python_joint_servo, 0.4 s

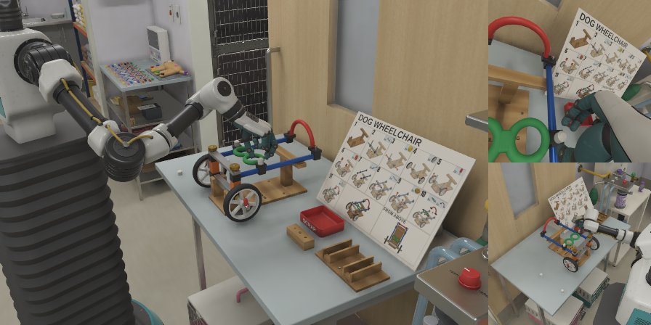R joints 4 54 108 24 -84 58, 444 -514 184, 3 0 -100, 71 -70 2, 26, tips 15 26 124, 24 67 126, 6 67 125, -10 41 65, -22 39 59. Torso joints 436. Base. Camera -383 -1444 734, 58 70 -42, 76 -65 -5
arm.servo_j([0.075, 0.940, 1.893, 0.423, -1.459, 1.013])
arm.gripper.move(0.026)
arm.move_thumb(0.015, 0.026, 0.124)
arm.move_index(0.024, 0.067, 0.126)
arm.move_middle(0.006, 0.067, 0.125)
arm.move_ring(-0.010, 0.041, 0.065)
arm.move_little(-0.022, 0.039, 0.059)
torso.move(0.436)
base.move(0.000, 0.000, 0.000)

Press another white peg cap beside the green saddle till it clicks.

arm.servo_j([0.065, 0.905, 1.871, 0.390, -1.435, 0.999])
arm.move_thumb(0.015, 0.027, 0.124)
arm.move_ring(-0.010, 0.040, 0.066)
arm.move_little(-0.021, 0.039, 0.059)
